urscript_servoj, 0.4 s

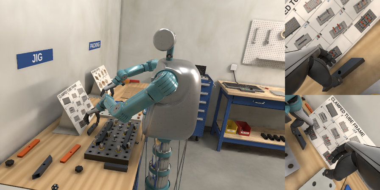R joints 71 71 -88 113 56 -43 34, 462 -300 168, 0 0 -100, 94 35 0, 30, tips 15 24 124, 24 70 125, 7 70 125. L joints 46 -9 -67 62 3 -72 65, 503 -84 54, 0 0 -100, -100 2 0, 45, tips 15 -17 124, 24 -77 125, 6 -77 125. Torso joints 430. Base. Camera 47 1239 733, 9 -95 -30, -99 -12 10
servoj([1.2420, 1.2379, -1.5274, 1.9751, 0.9728, -0.7575, 0.5974]) # right
rq_move(175) # right
set_thumb([0.015, 0.024, 0.124]) # right
set_index([0.024, 0.070, 0.125]) # right
set_middle([0.007, 0.070, 0.125]) # right
servoj([0.8077, -0.1560, -1.1613, 1.0774, 0.0511, -1.2538, 1.1380]) # left
rq_move(134) # left
set_thumb([0.015, -0.017, 0.124]) # left
set_index([0.024, -0.077, 0.125]) # left
set_middle([0.006, -0.077, 0.125]) # left
set_torso([0.430])
set_base([0.000, 0.000, 0.0000])

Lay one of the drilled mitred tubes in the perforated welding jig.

servoj([1.2413, 1.2383, -1.5276, 1.9752, 0.9719, -0.7567, 0.5978]) # right
servoj([0.8385, -0.1579, -1.2745, 0.9807, 0.1079, -1.1583, 1.2156]) # left
rq_move(164) # left
set_thumb([0.015, -0.023, 0.124]) # left
set_index([0.024, -0.074, 0.125]) # left
set_middle([0.006, -0.072, 0.125]) # left
set_base([0.000, 0.000, -0.0001])
